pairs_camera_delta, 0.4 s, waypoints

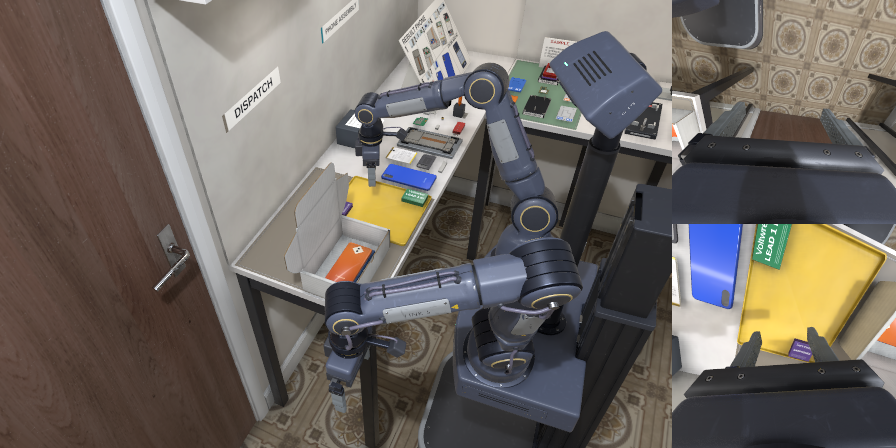R 107 -147 1611, 7 72 69, -6 69 -72, 66. L 32 297 1045, 7 71 70, -39 66 -64, 110. Base. Camera 1137, -7 -71 -70

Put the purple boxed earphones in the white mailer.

R: position x=-51 y=+20 z=+25 rotation rx=+1.3 ry=+11.7 rz=+11.3 | L: position x=+0 y=+0 z=+0 | base forward=+0 left=+0 turn_left=+0.0
